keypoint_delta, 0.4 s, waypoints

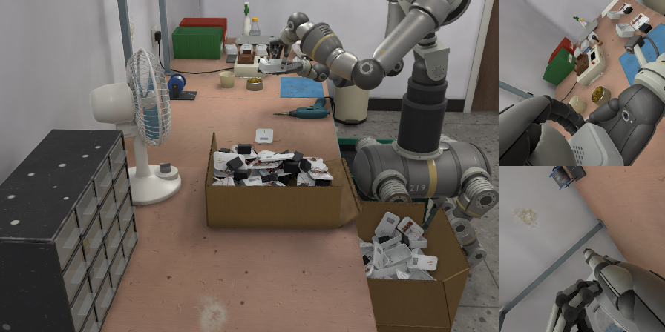R 92 558 1884, -50 -83 -24, -81 55 -21, 25, tips 47 87 62, 23 120 81, 3 128 86, -15 119 85, -34 101 73. L 105 591 1871, -21 98 2, 32 9 -94, 50, tips 11 -5 104, 19 -67 105, 5 -67 104, -9 -36 47, -18 -35 43. Camera 1533, 0 48 88, 100 1 0

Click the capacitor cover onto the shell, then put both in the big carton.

R499492498503498504496503501t500501500i500500500m501501500r500499500l500494506 L499493498497500513507503484t504465493i499517497m500516496r500500500l500500500
